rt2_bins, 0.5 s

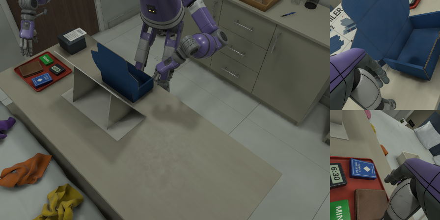R 532 -467 126, 8 -9 -99, 93 37 4, 96, tips 15 -12 123, 21 100 126, 4 105 125, -13 106 121. L 481 262 138, 1 0 -100, -58 81 0, 32, tips 15 -23 124, 21 -70 125, 4 -71 125, -13 -71 122. Base. Camera 1415 625 1121, -60 -22 -77, -38 92 3

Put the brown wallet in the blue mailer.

0 150 124 105 111 125 196 0 128 128 128 128 128 128 128 128 128 128 128 128 128 128 128 128 128 128 169 128 128 128 128 128 128 128 128 128 128 128 128 128 128 128
